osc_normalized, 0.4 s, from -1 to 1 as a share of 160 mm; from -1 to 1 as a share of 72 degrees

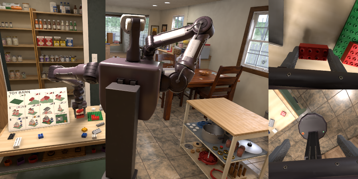R 304 -33 447, 0 0 -100, 0 -100 0, 110. L 395 517 65, 1 0 -100, 66 -75 1, 62. Base. Camera -807 -198 789, 92 20 -33, 23 -97 5

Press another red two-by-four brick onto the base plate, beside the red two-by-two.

[0.009, -0.003, -0.002, 0.000, 0.000, 0.000, -1.00, 0.517, -0.359, 0.044, 0.003, 0.002, -0.121, 0.04, 0.000, 0.000, 0.000]
